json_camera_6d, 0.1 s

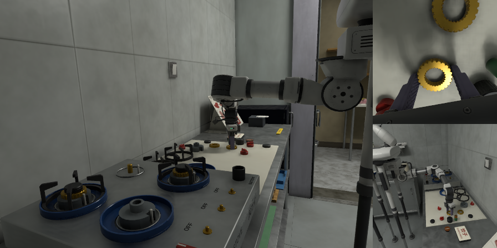R 242 116 1269, 5 98 18, 7 -18 98, 57. Base. Camera 372, -5 -98 -18
{"arm": {"position": [0.242, 0.116, 1.269], "rotation": [-0.997, 0.038, 0.074, 0.066, -0.182, 0.981], "gripper": 0.057}, "base": [0.000, 0.000, 0.000]}

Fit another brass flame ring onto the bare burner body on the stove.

{"arm": {"position": [0.241, 0.108, 1.265], "rotation": [-0.996, 0.038, 0.074, 0.066, -0.182, 0.981], "gripper": 0.047}, "base": [0.000, 0.000, 0.000]}
